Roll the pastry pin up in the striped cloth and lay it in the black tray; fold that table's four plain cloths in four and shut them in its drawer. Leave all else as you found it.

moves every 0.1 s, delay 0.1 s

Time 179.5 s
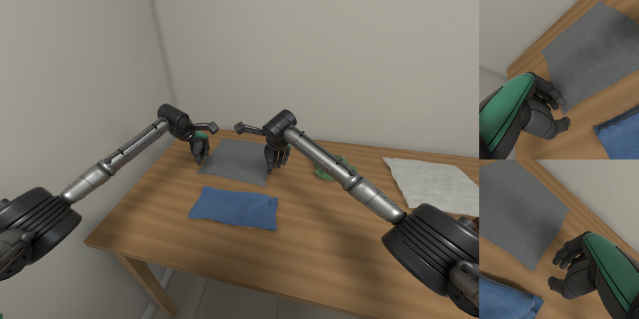C539 R526609377498600491525509596021t515529624i521565626m504565625r487565621l472567609e570571288 L467609390498600492475491404021t515471624i521435626m504435625r487435621l473433609e416572301 E509535

B521505500
B527506500
B531507500
B531507500
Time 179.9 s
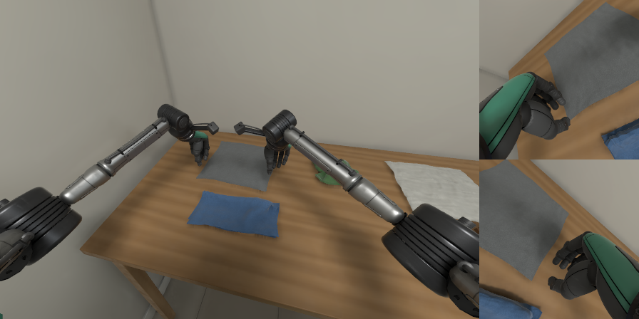C539 R526609377498600491525509596021t515529624i521565626m504565625r487565621l472567609e570571289 L467609390498600492475491404021t515471624i521435626m504435625r487435621l473433609e416572302 E509535

B527506500
B519505500
B511503500
hold
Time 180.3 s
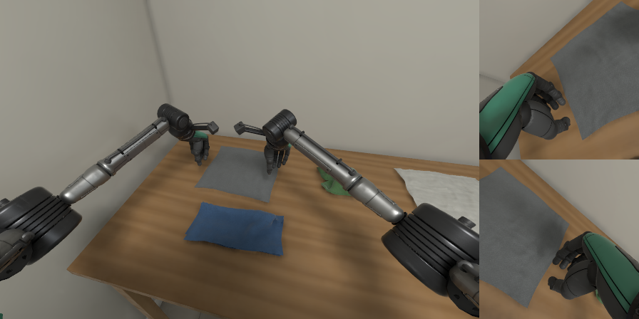C539 R526609376498600490525510596021t515529624i521565626m504565625r487565621l472567609e570571287 L467609390498600491475491404021t515471624i521435626m504435625r487435621l473433609e416572299 E509535

hold
L501498498
hold
hold
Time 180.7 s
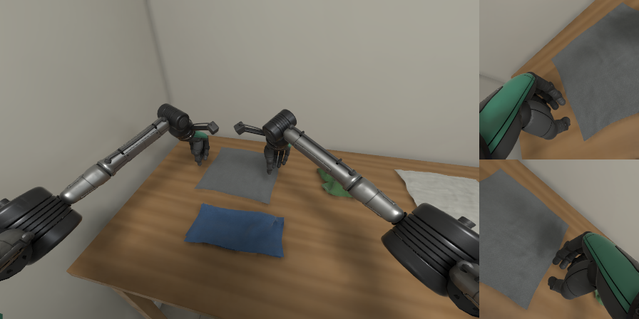C538 R526609377498600491525509596021t515529624i521565626m504565625r487565621l472567609e570571288 L468608390498600492475491404021t515471624i521435626m504435625r487435621l473433609e416572301 E509535

hold
hold
hold
R500500499 L500500499
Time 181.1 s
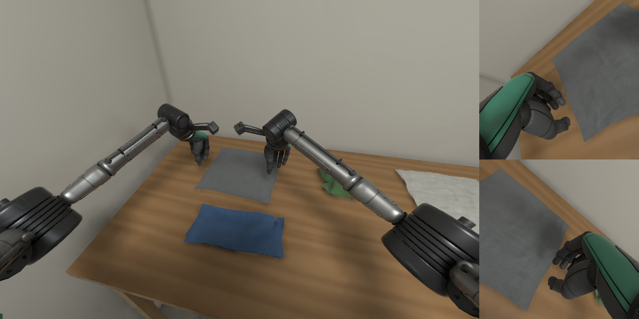C539 R526609377498600491525509596021t515529624i521565626m504565625r487565621l472567609e570571287 L468609390498600491475491404021t515471624i521435626m504435625r487435621l473433609e417572300 E509535

R500506500e494514498 L500506500e504512499
R500515500e489530497 L500515500e507527499
R500525500499500500500e487541496 L500524500e508537499
R500525500e487542497 L501525501e508537500
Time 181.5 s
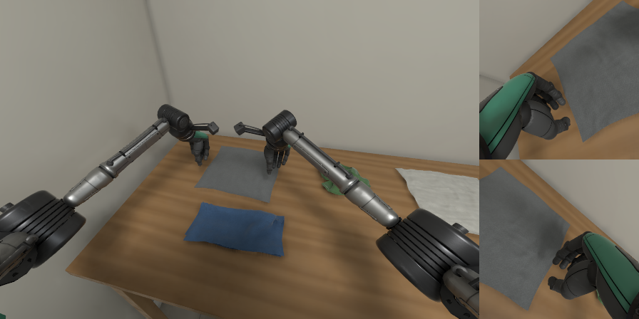C539 R526610376497600491525510596021t515529624i521565626m504565625r487565621l472567609e567577286 L467610389498600491475491404021t515471624i521435626m504435625r487435621l473433609e419577299 E509535

R500522500e487539497 L500522500e507535500
R500515500e488535499 L500514499e506532501
Re488524498 Le506521501
R500499499
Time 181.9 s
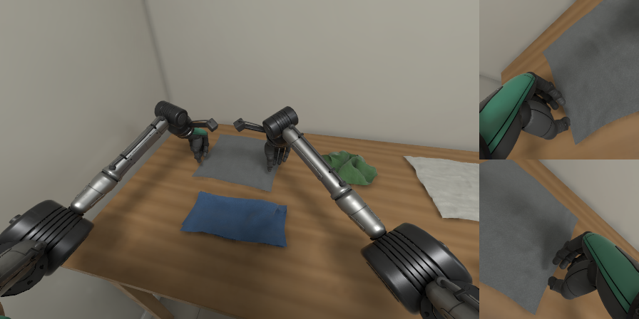C541 R526608372497599490525510596021t515529624i521565626m504565625r487565621l472567609e561582281 L467608385498600491475491404021t515471624i521435626m504435625r487435621l473433609e421580295 E509535

hold
L500500499
hold
Rt500499500i500501500m500501500r500501500l500502500 Lt500502500i500498500m500498500r500498500l500498500
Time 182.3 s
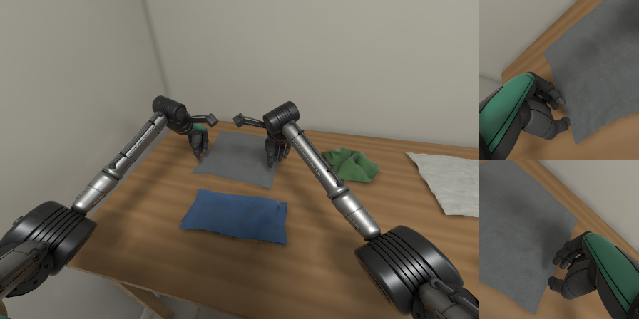C541 R526607372497600491525510596021t515529624i521565626m504565625r487565621l472567609e560581281 L467607385498600492475491404021t515471624i521435626m504435625r487435621l473433609e421580295 E509535

R501501502501500500500t500493500i500507500m500507500r500507500l500507500 L501501503t500507500i500493500m500493500r500492500l500493500
R501501504t500490500i500510500m500510500r500510500l500510500 L502500505501500500500t500510500i500490500m500490500r500490500l500490500
R502501506501501499500 L503500508502501500500
R503500509502501499500 L504500511502501499500
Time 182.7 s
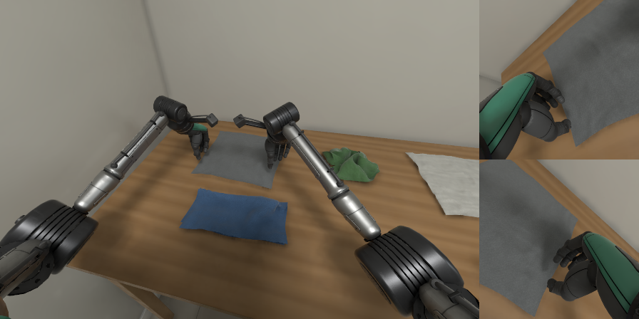C541 R526608373498600491525509596037t515521624i521573626m504573625r487573621l472575609e560581281 L467607387498600492475492404036t515479624i521427626m504427625r487427621l473425609e422579296 E509535

R504501512503501499500 L506501515503501499500
R505501514503501500500 L507501518503501499500
R506502516503501499500 L508501520504501499500
R506501517503501499500 L509500522504502499500
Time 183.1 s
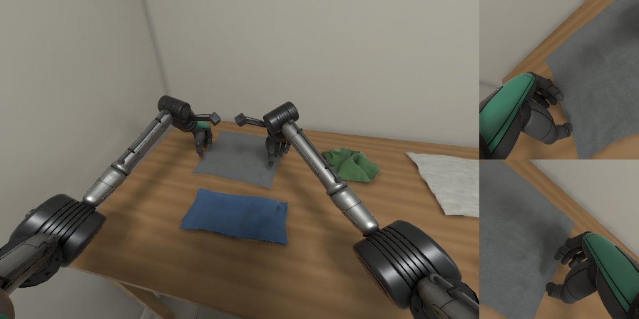C541 R528608378499600495527505596041t515519624i521575626m504575625r487575621l472577609e559578283 L470608393499600496473496404041t515481624i521425626m504425625r487425621l473423609e427577299 E509535

R506502517504502499500e501488507 L509502522504502499500
R506503518504502499500e502488507 L508503522504502499500
R505507514503501499500e499492505 L506506517504501499500
R503512510 L504511512
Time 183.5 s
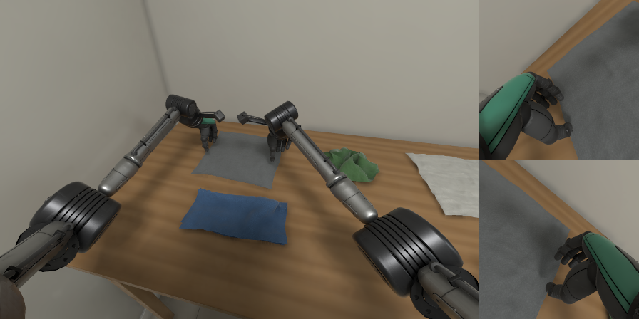C541 R530609386500600500529500596041t515519624i521575626m504575625r487575621l472577609e559574286 L474609403501600501470501404041t515481624i521425626m504425625r487425621l473423609e433574303 E509535

R502513506 L502513507
R501514503501500500500 L501513503501500500500
R500512501e503499500 L501511502
R500508501e504497501 L500508501
